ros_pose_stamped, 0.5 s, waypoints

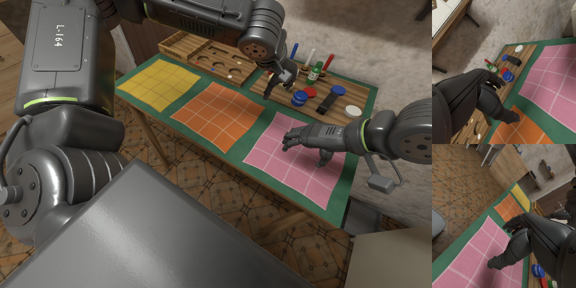R 392 -18 911, 11 0 -99, 0 100 0, 69, tips 13 -1 105, 18 80 105, 3 81 105, -10 81 102, -23 81 89. L 517 116 952, 5 3 -100, -92 40 -3, 65, tips 13 -2 105, 18 -79 106, 3 -82 105, -10 -81 102, -24 -82 89. Base. Head 34 57. Camera 111 40 1272, 44 31 -84, 57 -82 0
right_pose: {position: {x: 0.3916, y: -0.0181, z: 0.9114}, orientation: {x: 0.002, y: 0.999, z: 0.000, w: 0.053}}
right_gripper: {position: 0.0690}
right_thumb: {thumb_x: 0.0130, thumb_y: -0.0007, thumb_z: 0.1047}
right_index: {index_x: 0.0176, index_y: 0.0804, index_z: 0.1054}
right_middle: {middle_x: 0.0034, middle_y: 0.0814, middle_z: 0.1052}
right_ring: {ring_x: -0.0104, ring_y: 0.0811, ring_z: 0.1022}
right_little: {little_x: -0.0234, little_y: 0.0807, little_z: 0.0895}
left_pose: {position: {x: 0.5171, y: 0.1161, z: 0.9518}, orientation: {x: -0.550, y: 0.835, z: 0.001, w: 0.029}}
left_gripper: {position: 0.0654}
left_thumb: {thumb_x: 0.0129, thumb_y: -0.0024, thumb_z: 0.1052}
left_index: {index_x: 0.0176, index_y: -0.0790, index_z: 0.1059}
left_middle: {middle_x: 0.0034, middle_y: -0.0818, middle_z: 0.1052}
left_ring: {ring_x: -0.0104, ring_y: -0.0812, ring_z: 0.1021}
left_little: {little_x: -0.0236, little_y: -0.0816, little_z: 0.0887}
base: {forward: 0.0000, left: 0.0000, turn_left: 0.000}
head: {pan: 0.601, tilt: 0.999}

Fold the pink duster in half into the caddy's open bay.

right_pose: {position: {x: 0.3914, y: -0.0181, z: 0.9023}, orientation: {x: 0.001, y: 0.999, z: -0.001, w: 0.053}}
right_gripper: {position: 0.0695}
right_thumb: {thumb_x: 0.0130, thumb_y: -0.0018, thumb_z: 0.1043}
right_index: {index_x: 0.0176, index_y: 0.0808, index_z: 0.1052}
right_middle: {middle_x: 0.0034, middle_y: 0.0808, middle_z: 0.1052}
right_ring: {ring_x: -0.0105, ring_y: 0.0807, ring_z: 0.1022}
right_little: {little_x: -0.0237, little_y: 0.0822, little_z: 0.0893}
left_pose: {position: {x: 0.5320, y: 0.0740, z: 0.9295}, orientation: {x: -0.387, y: 0.921, z: -0.001, w: 0.056}}
left_gripper: {position: 0.0699}
left_thumb: {thumb_x: 0.0130, thumb_y: 0.0019, thumb_z: 0.1041}
left_index: {index_x: 0.0176, index_y: -0.0807, index_z: 0.1050}
left_middle: {middle_x: 0.0034, middle_y: -0.0810, middle_z: 0.1052}
left_ring: {ring_x: -0.0105, ring_y: -0.0808, ring_z: 0.1022}
left_little: {little_x: -0.0237, little_y: -0.0816, little_z: 0.0891}
